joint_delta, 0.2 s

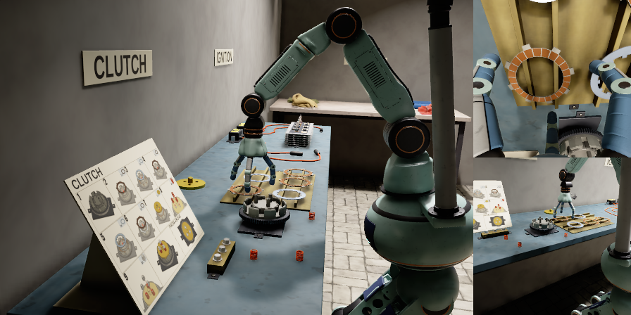R joints 1 19 112 1 41 -146, 427 -7 46, -2 1 -100, -81 59 2, 130, tips 0 -86 145, 58 33 147, -58 33 148. Torso joints 249. Base. Camera 290 1419 476, 13 -96 -24, -99 -14 3

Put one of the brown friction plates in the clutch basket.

R500500500500500500492t500500500i495497499m505497499
